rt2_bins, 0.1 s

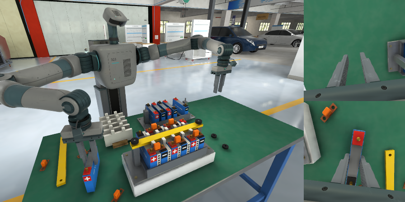R 572 -426 80, 0 0 -100, -50 -87 0, 27. L 641 418 178, 0 0 -100, -27 -96 0, 32. Base. Camera 1059 -518 538, -69 59 -42, 65 76 -2

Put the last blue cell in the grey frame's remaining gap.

0 128 130 138 128 128 128 255 128 128 128 128 128 128 192 128 128 128
